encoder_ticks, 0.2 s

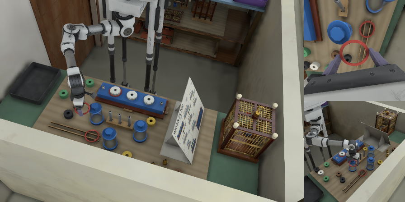R joints 45 104 -94 82 -76 87 -74, 826 -39 204, 1 0 -100, 94 35 1, 85. Torso joints 666. Base. Camera 1562 504 1446, -59 -12 -80, -29 96 7
2562,3232,976,2980,1187,3040,1200,85,666,0,0,2048

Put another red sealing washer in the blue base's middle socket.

2594,3251,995,3109,1203,3027,1299,82,666,0,0,2048
